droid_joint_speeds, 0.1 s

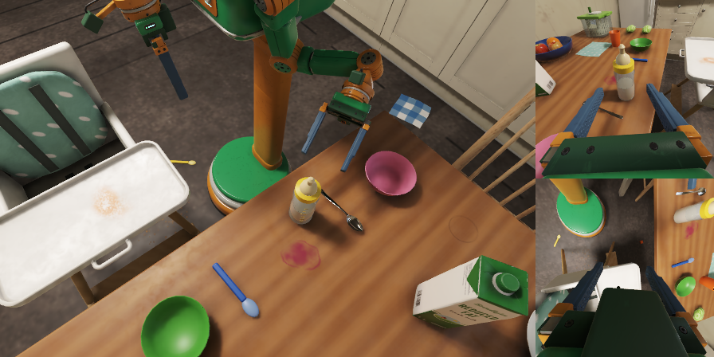R joints 124 -12 -107 78 -44 62 90, 279 140 223, -8 26 -96, 22 95 24, 80. L joints -18 -13 120 114 92 -97 109, 99 415 122, 84 38 -39, 41 -91 1, 80. Torso joints 757. Camera 445 625 690, -33 -37 -87, -79 61 4

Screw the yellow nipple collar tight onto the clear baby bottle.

[0.00, 0.00, 0.00, 0.00, 0.00, 0.00, 0.00, 0.00, 0.00, 0.00, 0.00, 0.00, 0.00, 0.00, 0.00, 0.00, 0.000]
